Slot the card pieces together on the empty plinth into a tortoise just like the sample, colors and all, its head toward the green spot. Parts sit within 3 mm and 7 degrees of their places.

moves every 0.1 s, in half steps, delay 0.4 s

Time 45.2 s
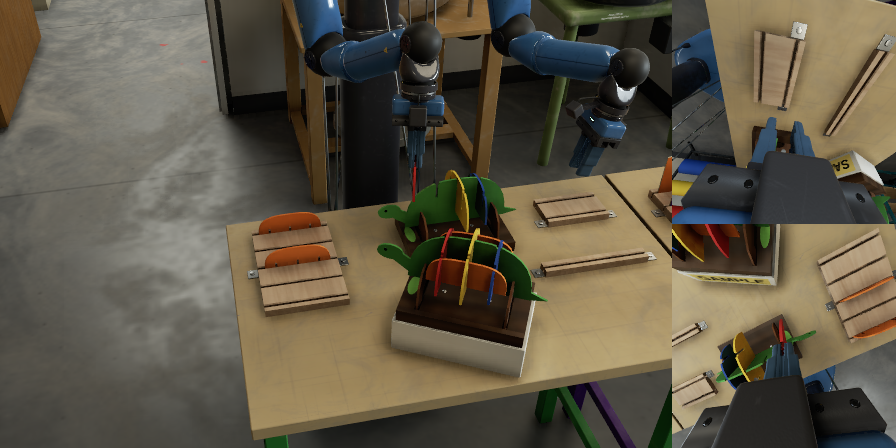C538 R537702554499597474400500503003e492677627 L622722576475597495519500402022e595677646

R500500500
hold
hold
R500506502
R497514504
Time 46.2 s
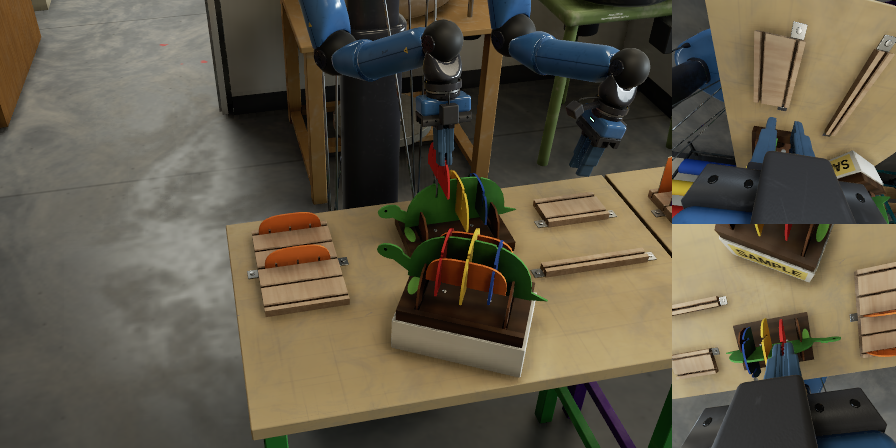C538 R548702555505597475402500481003e496676625 L622722576475597495519500402022e595677646

R500538500
R500542502
R500544502
R500540502
R500532502
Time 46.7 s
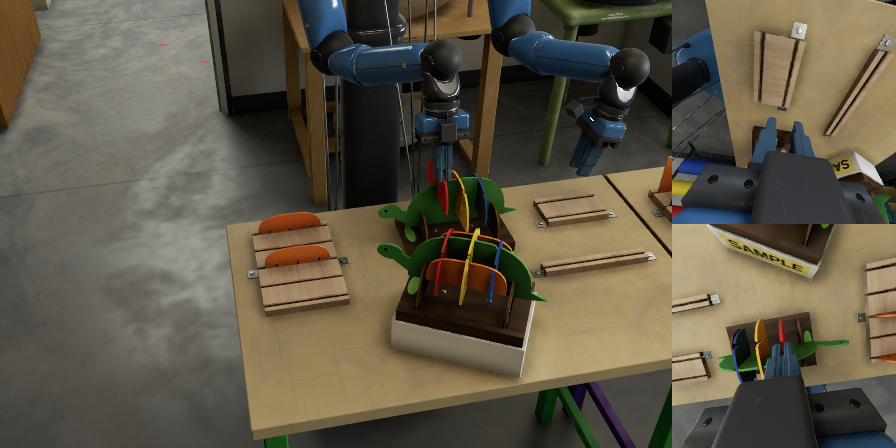C538 R548712555505597475402500481003e494677627 L622722576475597495519500402022e595677646

R500518500
R500504500
hold
hold
R500502500500500500519
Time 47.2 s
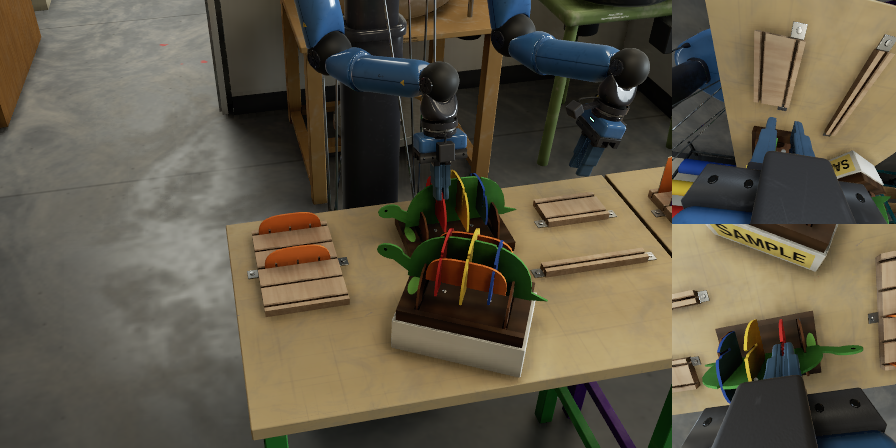C538 R548723555505597475402500481003e493678629 L622722576475597495519500402022e595677646

hold
hold
hold
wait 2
R500496500
R500488500
